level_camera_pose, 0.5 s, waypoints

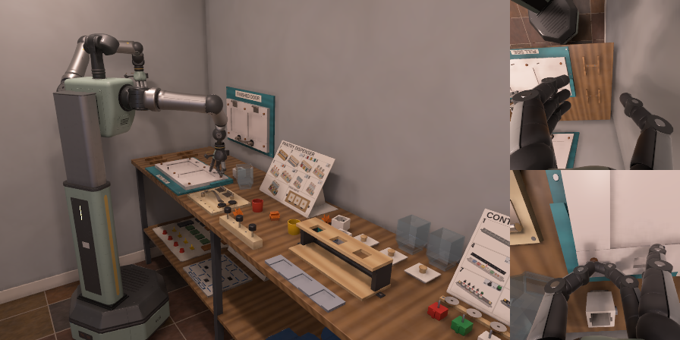R -200 743 2136, 0 100 1, -55 -1 83, 0, tips 0 -7 143, 23 86 142, 0 3 144, -23 82 144. L -732 347 2545, 0 100 -1, -45 1 90, 76, tips 0 48 145, 23 -46 147, 0 -46 146, -23 -46 147. Base. Camera 1619, 0 32 95, 100 0 0
R450686784500600501445499583000t500500500i500500500m500500500r500500500 L317587886500600499455501590076t500500500i500500500m500500500r500500500 B500500500

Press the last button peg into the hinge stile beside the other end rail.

R450674784499600501445498583000t500536473i500504497m500452452r500497500 L317587886500600499455501589076 B499500500
